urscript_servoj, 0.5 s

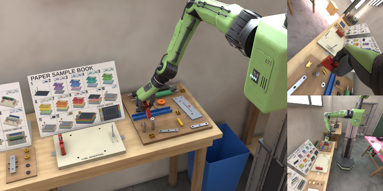R joints -57 85 108 -30 80, 300 -480 150, -10 -20 -97, 99 -6 -9, 10, tips 15 35 124, 24 61 125, 5 60 125, -10 43 56. Torso joints 903. Base. Camera 694 615 1052, -27 -77 -58, -94 34 -1
servoj([-0.9962, 1.4777, 1.8866, -0.5187, 1.4000])
rq_move(227)
set_thumb([0.015, 0.035, 0.124])
set_index([0.024, 0.061, 0.125])
set_middle([0.005, 0.060, 0.125])
set_ring([-0.010, 0.043, 0.056])
set_torso([0.903])
set_base([0.000, 0.000, 0.0000])

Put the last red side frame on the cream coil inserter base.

servoj([-0.9979, 1.4799, 1.8870, -0.5191, 1.4023])
rq_move(255)
set_thumb([0.016, 0.057, 0.115])
set_index([0.022, 0.050, 0.122])
set_middle([0.006, 0.048, 0.120])
set_base([0.129, 0.000, -0.0013])
